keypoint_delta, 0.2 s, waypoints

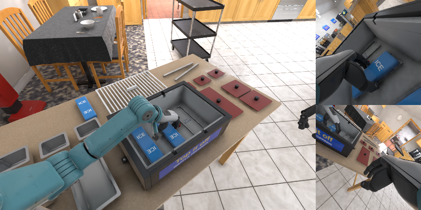R 459 375 259, 0 100 2, -33 -2 94, 20, tips 15 29 124, 24 64 125, 6 64 125. L 45 540 373, 1 100 4, -82 3 -58, 58, tips 15 -10 124, 21 -83 125, 4 -83 125. Base. Head 16 46. Camera 560, 0 72 69, 100 0 0

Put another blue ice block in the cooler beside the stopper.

R500500500502501496499500505t500500500i500500500m500499500 L501474501495500497503500501t500500500i500500500m500495500 B500500500
